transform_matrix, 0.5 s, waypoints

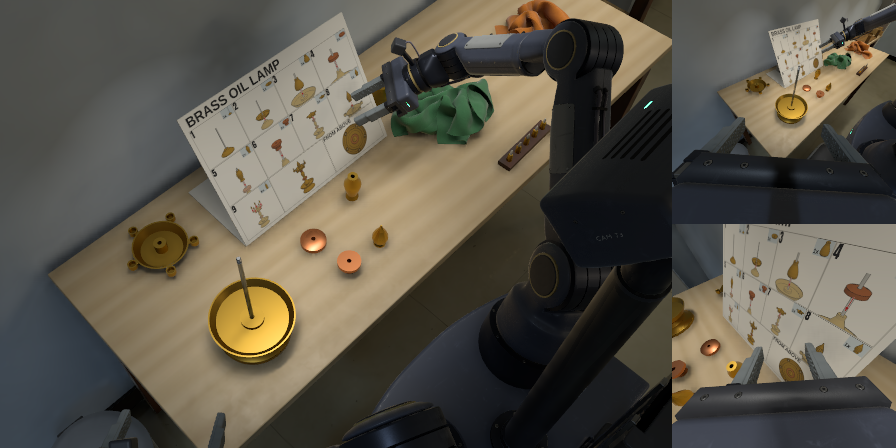R 613 -295 150, 53 63 -57, 76 -65 0, 59. L 286 387 337, 58 -61 -54, -72 -69 0, 110. Base. Camera -48 428 1199, 39 -39 -84, -70 -71 0
right matrix: 0.370 0.761 0.532 0.613 0.429 -0.648 0.629 -0.295 0.824 -0.005 -0.567 0.150; gripper: 0.059
left matrix: 0.372 -0.725 0.580 0.286 -0.390 -0.689 -0.611 0.387 0.842 0.001 -0.539 0.337; gripper: 0.110
base: 0.000 0.000 0.000

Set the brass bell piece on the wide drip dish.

right matrix: 0.481 0.467 0.742 0.650 0.251 -0.884 0.394 -0.464 0.840 -0.003 -0.543 0.099; gripper: 0.056
left matrix: 0.372 -0.725 0.580 0.286 -0.390 -0.689 -0.611 0.386 0.842 0.001 -0.539 0.337
